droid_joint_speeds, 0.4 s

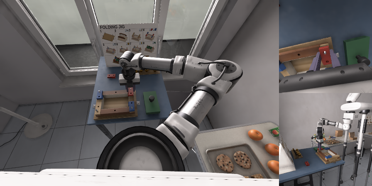R joints 51 97 -97 121 -87 80 -116, 648 66 77, 0 0 -100, 11 -99 0, 29. Torso joints 619. Base. Head 1 55. Camera 242 2 620, 58 1 -82, 2 -100 0

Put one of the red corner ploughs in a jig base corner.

[0.01, 0.00, 0.00, 0.02, 0.00, 0.00, 0.01, 0.86, 0.000, 0.000, 0.000, 0.000, 0.00, 0.00]
